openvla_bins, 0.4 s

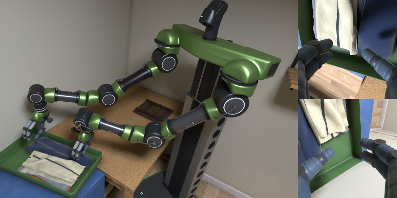R -600 196 1024, -31 95 -6, -21 -13 -97, 40, tips 0 -29 145, 12 28 147, -12 28 147. L -357 289 1033, -33 93 18, 27 -9 96, 46, tips 0 32 145, 12 -31 146, -12 -31 146. Base. Camera 939, 13 -84 -52

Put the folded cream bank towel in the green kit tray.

128 128 128 128 128 128 81 128 128 128 128 128 128 128 128 128 129 117 122 126 128 128 92 128 128 128 128 128 128 128 128 128 128 128 128
